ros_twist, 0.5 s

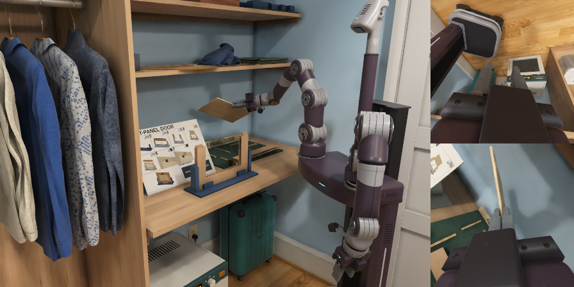R 313 -610 1201, 86 -46 -21, -14 -61 78, 6. L 248 382 817, -3 -33 -94, 99 8 -6, 40. Base. Camera 859 1173 1514, -23 -93 -28, -97 24 -1

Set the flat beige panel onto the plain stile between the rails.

right_twist: {linear: {x: 0.084, y: 0.176, z: 0.120}, angular: {x: 0.33, y: 0.10, z: 0.40}}
right_gripper: {position: 0.000}
left_twist: {linear: {x: 0.000, y: 0.001, z: 0.000}, angular: {x: 0.00, y: 0.00, z: 0.00}}
left_gripper: {position: 0.040}
cmd_vel: {linear: {x: 0.000, y: 0.000}, angular: {z: 0.000}}
